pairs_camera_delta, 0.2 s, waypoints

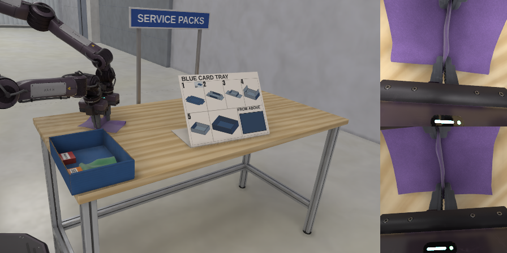R -409 -7 1326, -2 82 57, 98 13 -15, 3. L -391 -40 1413, -7 92 38, -98 -14 15, 3. Base. Camera 533, 7 -93 -37

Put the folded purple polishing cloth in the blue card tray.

R: position x=+1 y=-14 z=-5 grip=-2 | L: position x=+1 y=-14 z=-6 grip=-1 | base forward=+0 left=+0 turn_left=+0.0
